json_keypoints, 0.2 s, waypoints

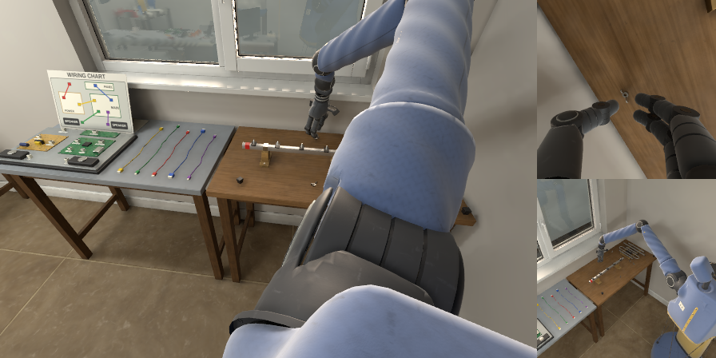R 373 -1133 61, 9 -25 -96, 22 95 -22, 24, tips 0 -24 176, 15 23 178, -15 23 178. Base. Head -63 40. Camera 91 -87 653, 35 -68 -65, -89 -45 0
{"arm": {"points": [361.4, -1103.6, 176.7, 368.0, -1154.4, 65.9, 377.6, -1112.3, 56.0], "thumb": [0.0, -24.0, 176.1], "index": [15.2, 23.0, 177.8], "middle": [-15.2, 22.6, 178.0]}, "base": [0.0, 0.0, 0.000], "head": [-1.099, 0.694]}

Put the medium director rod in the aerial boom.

{"arm": {"points": [361.6, -1107.7, 168.6, 368.0, -1159.1, 58.0, 377.6, -1116.6, 47.9], "thumb": [0.0, -24.3, 176.2], "index": [15.2, 23.3, 177.9], "middle": [-15.2, 22.9, 178.1]}, "base": [0.0, 0.1, 0.001], "head": [-1.095, 0.695]}
